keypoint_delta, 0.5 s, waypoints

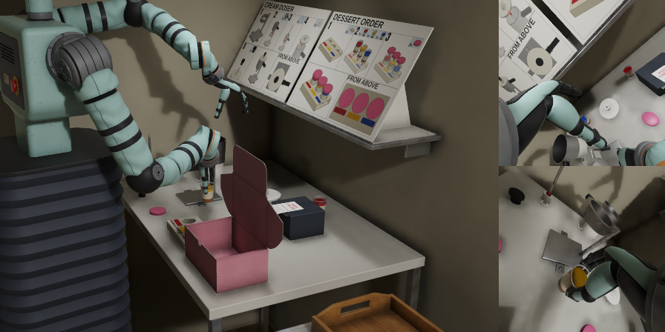R -124 690 1789, 0 100 0, 8 0 100, 34, tips 13 14 104, 18 61 105, 3 61 105. L -49 459 1801, 0 100 0, -84 0 -55, 81, tips 13 10 103, 18 -89 104, 3 -89 105. Base. Camera 765, 0 33 94, 100 -1 0

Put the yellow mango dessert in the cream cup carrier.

R488471406491501518510501484t501518496i499487497m500493498 L500500499500500501500500501 B500500500
